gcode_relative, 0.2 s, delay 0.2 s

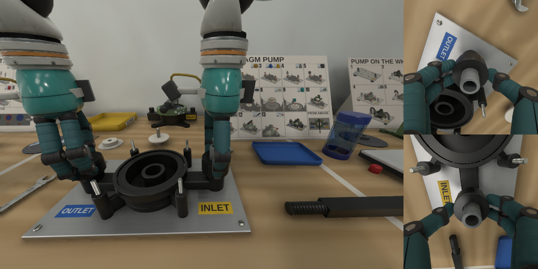R 402 -26 71, 1 1 -100, 100 0 1, 43, tips 0 -30 145, 12 30 147, -12 29 146. L 398 206 69, 0 -1 -100, 89 46 0, 42, tips 0 30 145, 12 -29 146, -12 -28 146. Base. Head 0 25. Camera 200 0 213, 91 0 -42, 0 -100 0

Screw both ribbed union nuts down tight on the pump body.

T1 G91 G1 X0.4 Y-0.2 Z0.1 A0.3 B0.6 C-24.3 S27.8
T2 G91 G1 X-0.9 Y-0.8 Z0.0 A0.1 B-0.4 C-24.4 S26.9
T2 M100 (thumb) 0.0 1.0 0.1
T2 M100 (index) 0.0 -1.3 0.2
T2 M100 (middle) 0.0 -1.2 0.2
